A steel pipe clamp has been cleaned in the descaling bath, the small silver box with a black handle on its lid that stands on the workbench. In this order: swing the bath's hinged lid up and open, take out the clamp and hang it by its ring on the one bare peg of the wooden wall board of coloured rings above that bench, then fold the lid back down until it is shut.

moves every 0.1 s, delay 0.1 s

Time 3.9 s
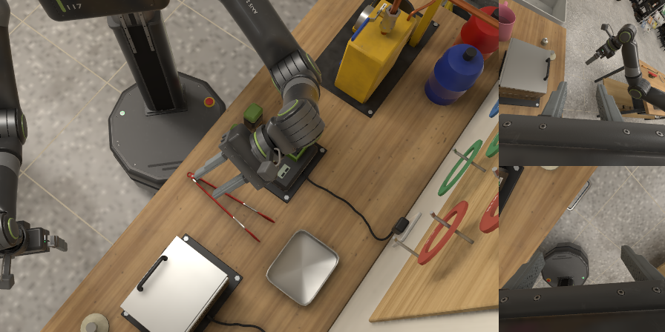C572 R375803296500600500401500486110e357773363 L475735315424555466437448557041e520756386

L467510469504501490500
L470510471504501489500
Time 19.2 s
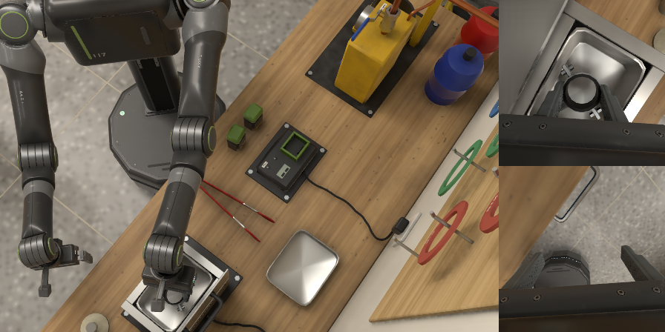C572 R374855296500600500401500486110e357826363 L453814272499595468402506520049e465781361

L504452504488493496500
L508454505486492496500
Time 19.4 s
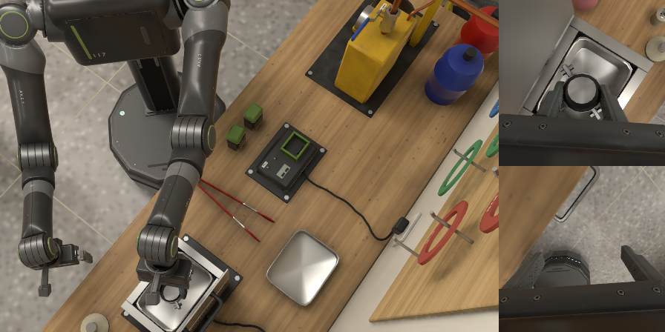C572 R374855296500600500401500486110e357826363 L453803273503593462402509516049e464780361

L512454506485492495500
L515454507485491495500
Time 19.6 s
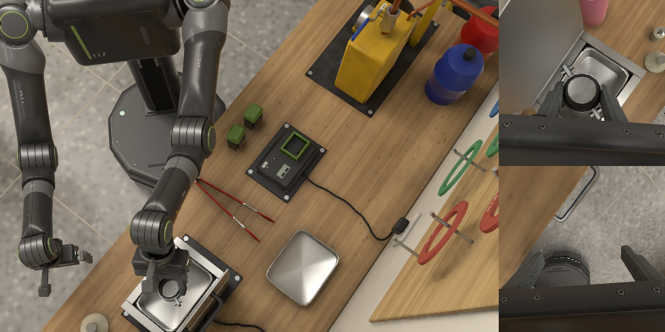C572 R374855296500600500401500486110e357826363 L454793274508588453401514509049e464782361

L517455508485491495500
L520456508485492495500
